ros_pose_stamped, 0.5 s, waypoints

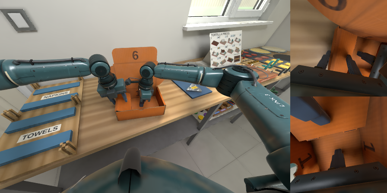R 486 -27 16, -1 17 -99, 100 6 0, 0. L 474 82 68, 16 -15 -98, 4 -99 16, 50. Base. Camera 110 -8 416, 74 -8 -67, -11 -99 0
right_pose: {position: {x: 0.4856, y: -0.0275, z: 0.0162}, orientation: {x: -0.682, y: -0.726, z: -0.058, w: 0.063}}
right_gripper: {position: 0.0000}
left_pose: {position: {x: 0.4739, y: 0.0821, z: 0.0685}, orientation: {x: 0.993, y: 0.025, z: 0.080, w: 0.077}}
left_gripper: {position: 0.0499}
base: {forward: 0.0000, left: 0.0000, turn_left: 0.000}

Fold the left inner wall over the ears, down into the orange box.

right_pose: {position: {x: 0.4858, y: -0.0304, z: 0.0034}, orientation: {x: -0.684, y: -0.725, z: -0.052, w: 0.063}}
right_gripper: {position: 0.0003}
left_pose: {position: {x: 0.4789, y: 0.0851, z: 0.0365}, orientation: {x: 0.971, y: 0.011, z: 0.239, w: -0.029}}
left_gripper: {position: 0.0376}
base: {forward: 0.0000, left: 0.0001, turn_left: 0.001}
